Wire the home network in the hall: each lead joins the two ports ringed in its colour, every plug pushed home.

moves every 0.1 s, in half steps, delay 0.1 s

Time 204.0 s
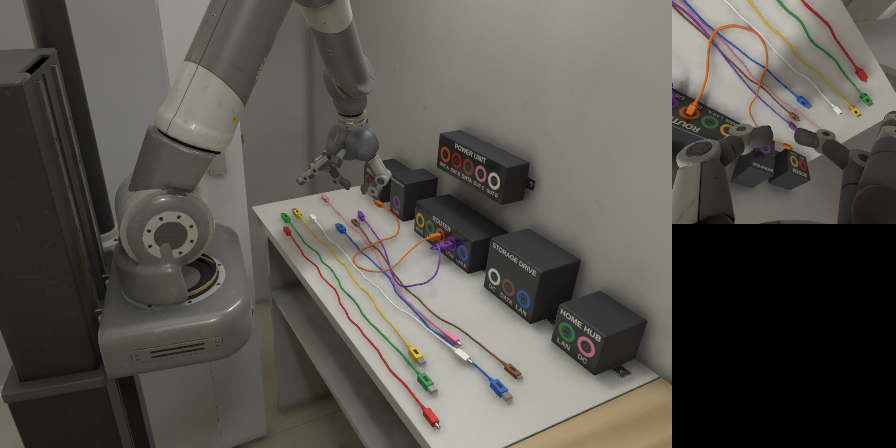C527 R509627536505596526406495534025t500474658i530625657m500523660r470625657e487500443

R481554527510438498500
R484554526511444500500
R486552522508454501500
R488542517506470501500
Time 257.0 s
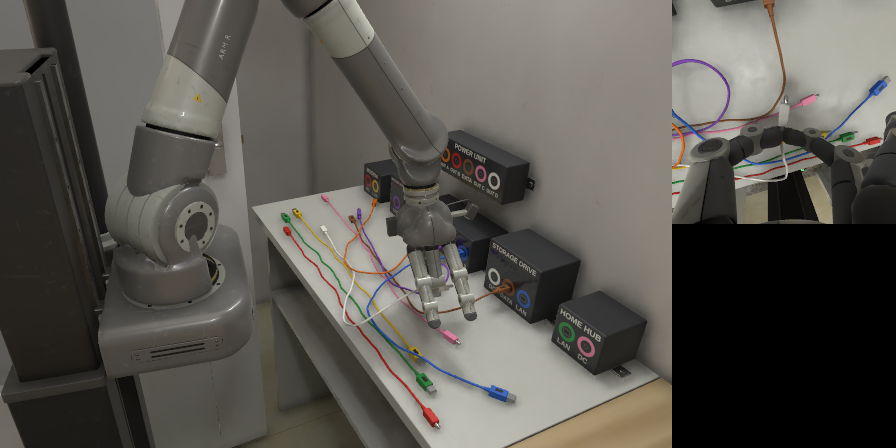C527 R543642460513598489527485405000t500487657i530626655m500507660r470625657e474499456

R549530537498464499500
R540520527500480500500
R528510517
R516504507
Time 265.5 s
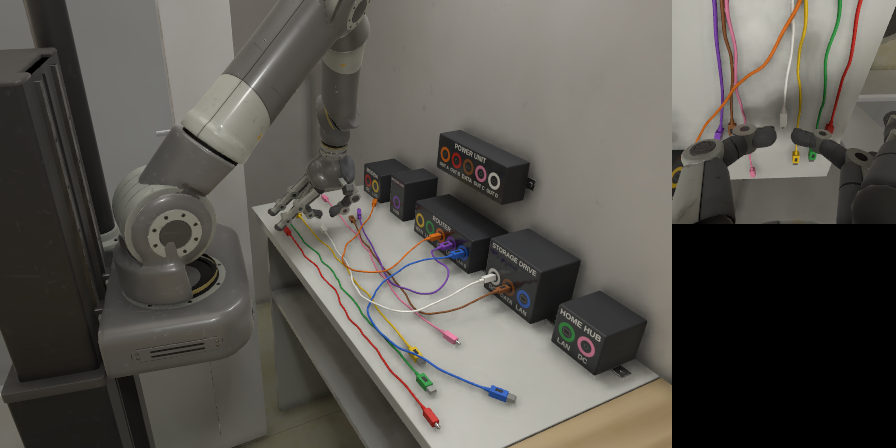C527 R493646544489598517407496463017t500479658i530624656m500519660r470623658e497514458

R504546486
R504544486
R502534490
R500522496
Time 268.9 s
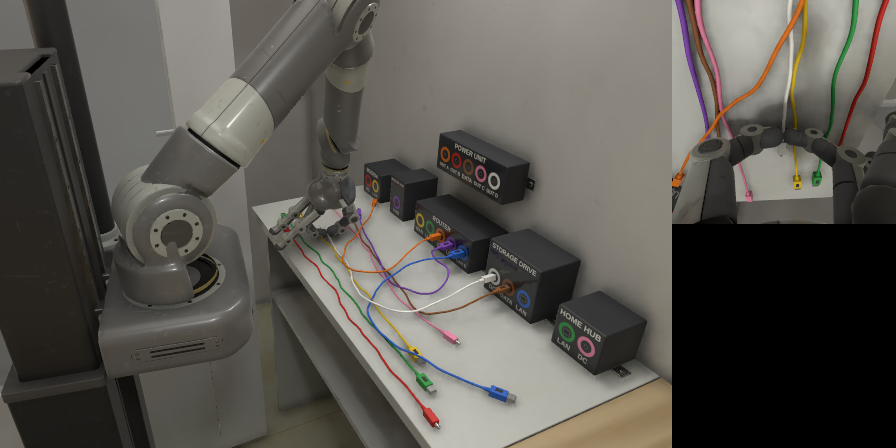C527 R493655540489598517407496464000t500487658i530626655m500509660r470623658e499515458

R480424467500510500500
R478418457500518500500
R480418447499526502500e431430438
R492420439497532501500e423434432
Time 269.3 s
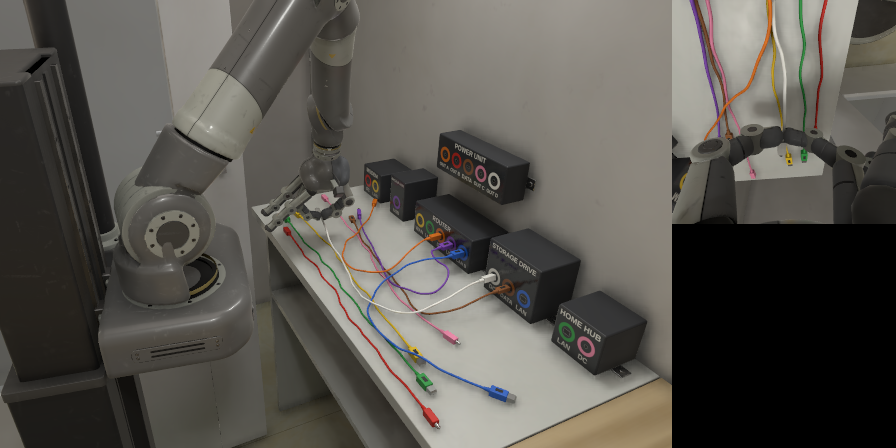C527 R489638532492598519403496475000t500487658i530626655m500509660r470623658e486500446

R508426433497536501500e422444430
R525436430499540502500
R539442428499542502500
R546448427499544502500
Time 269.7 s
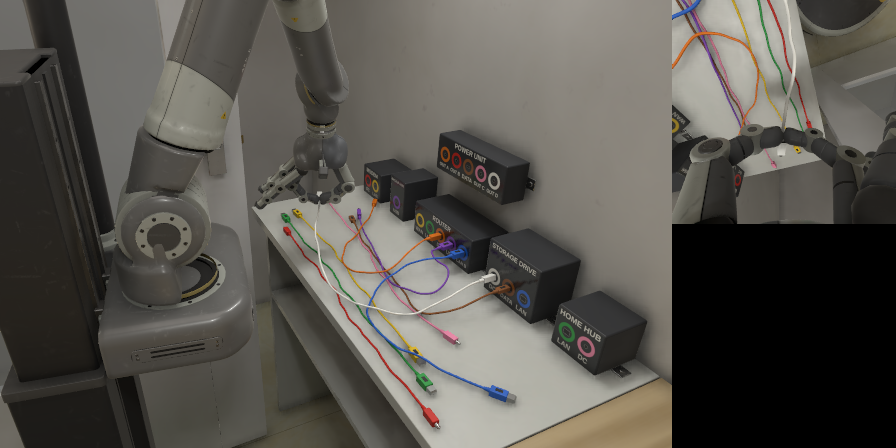C527 R492622517497598520400496504000t500487658i530626655m500509660r470623658e468489431

R550452428499546502500
R555452431498548499500
R562456436498548499500
R572462447497546501500
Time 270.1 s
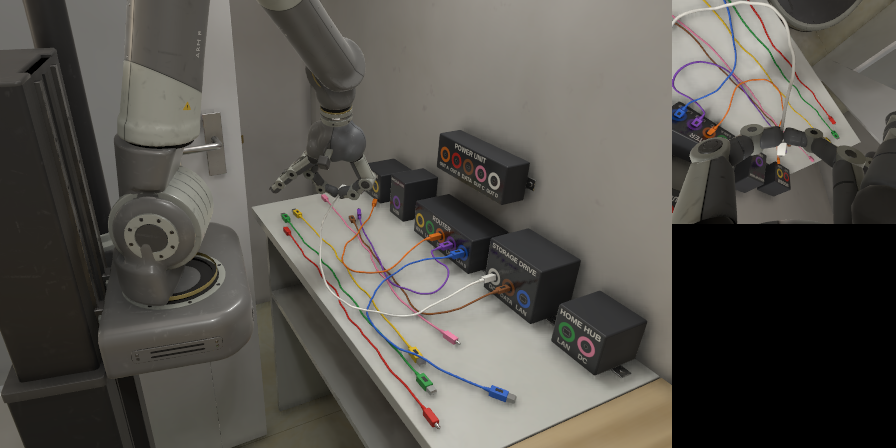C527 R504611502504598520408496539000t500487658i530626655m500509660r470623658e450485425

R585468457497546501500
R596476473498544499500
R597484485498542499500
R598488492500540500500
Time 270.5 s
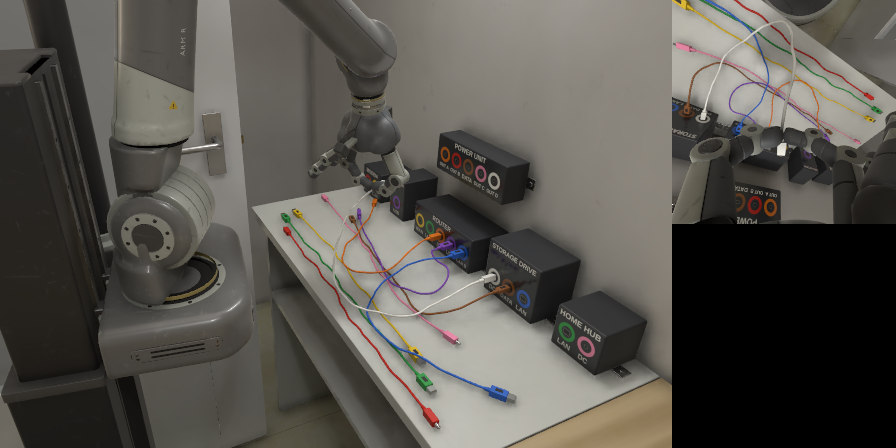C527 R523605494510598517427496568000t500487658i530626655m500509660r470623658e457486424

R601490495500538500500
R600492497498534499500
R596498502499528497500
R584504507501522498500
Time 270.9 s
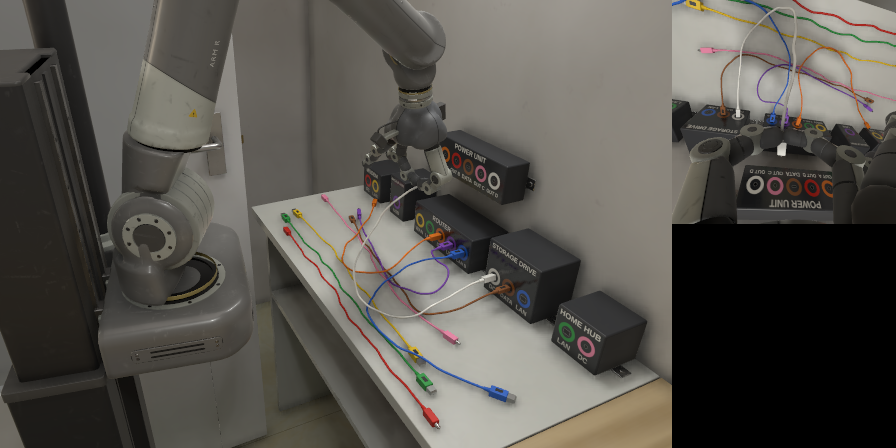C527 R545603492513598513449496586000t500487658i530626655m500509660r470623658e473490424

R568510511501514498500
R550512511499506497500
R531510510
R516504507
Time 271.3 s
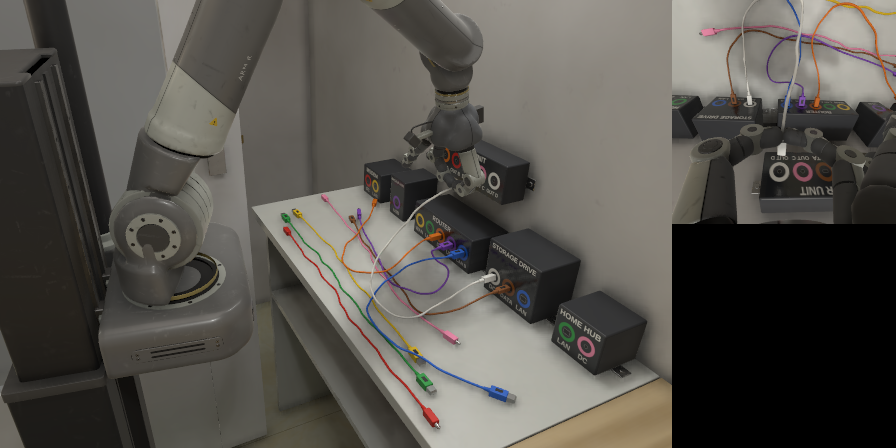C527 R559605494515598511457496590000t500487658i530626655m500509660r470623658e483495427

R510502502
hold
R500500500
hold
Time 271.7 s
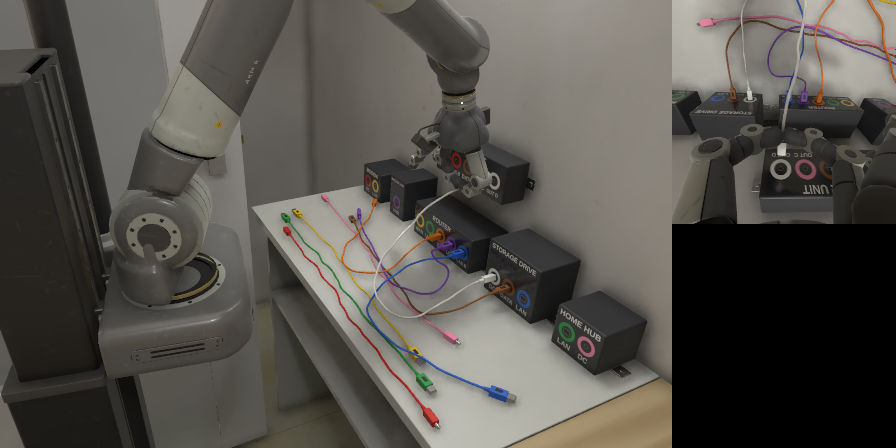C527 R561606495515598512457496590000t500487658i530626655m500509660r470623658e484495427

hold
hold
R515500507502500501500
R529500513
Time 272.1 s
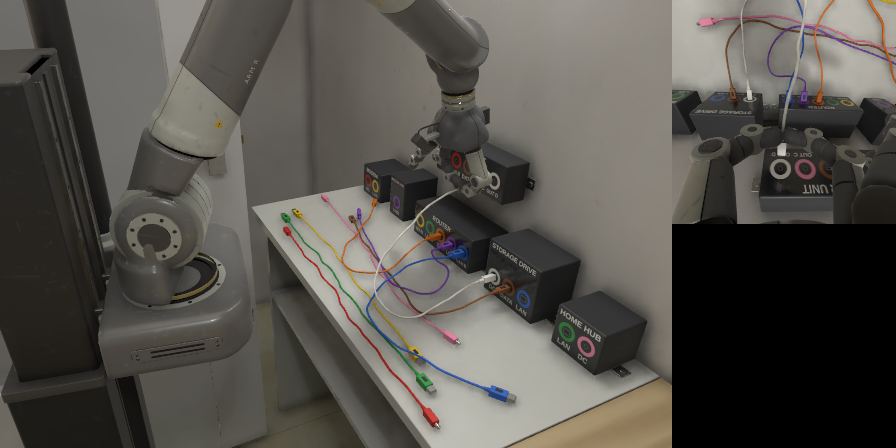C527 R562606496515598512457496590000t500487658i530626655m500509660r470623658e485496427

R531500514
R523500513500498500500
R516498509
R513500506
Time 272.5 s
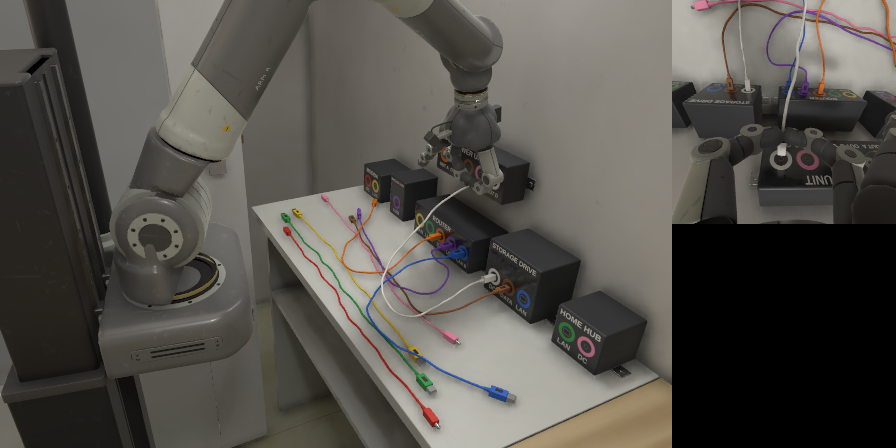C527 R568606498515598512456495590000t500487658i530626655m500509660r470623658e490499429

R511500505
R509498504501498498500
R511500505
R513500506500496500500
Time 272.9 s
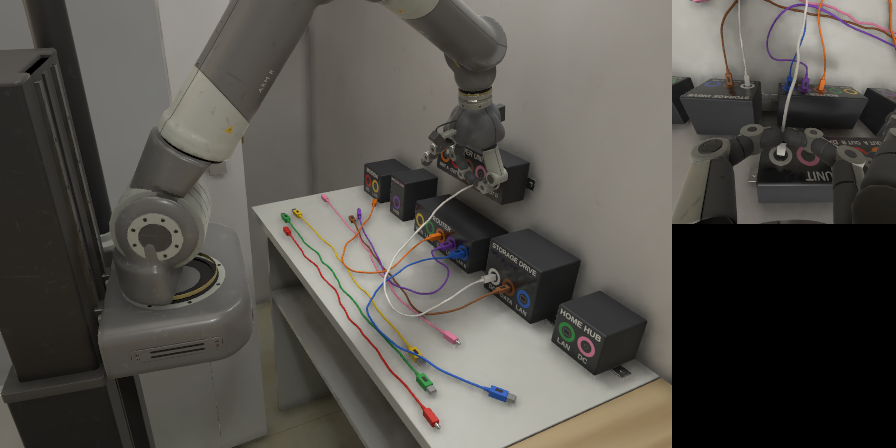C527 R569606499515598513455495589000t500487658i530626655m500509660r470623658e492500429

R515500507500494500500
R515498507
R515496507501498498500
R514498508
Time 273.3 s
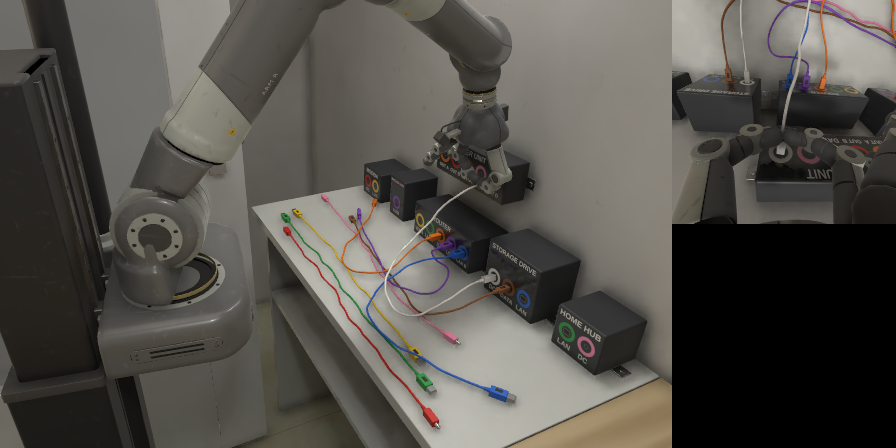C527 R571606500515598513453495588000t500486658i530626655m500509660r470623658e493501429

R515498507
R515498507
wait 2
R505498502500498500500t500493500i500499501m500511500r500503497
R498498499t500491500m500513500
